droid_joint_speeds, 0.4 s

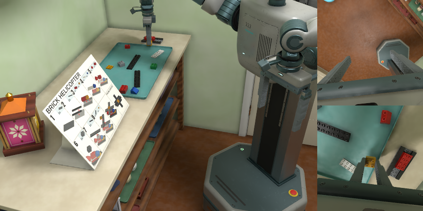R joints 130 43 112 99 58 42 -87, 216 -769 857, 1 0 -100, -55 -83 -1, 31. L joints -6 127 20 132 125 -74 46, 381 357 1106, 0 0 -100, 0 -100 0, 128. Torso joints 664. Base. Camera 1078 884 1757, -38 -71 -60, -86 51 -5

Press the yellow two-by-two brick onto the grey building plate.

[0.08, 0.39, -0.37, -0.45, -0.04, 0.46, 0.29, 1.00, 0.00, 0.00, 0.00, 0.00, 0.00, 0.00, 0.00, 0.00, 0.000, 0.000, 0.000, 0.000]
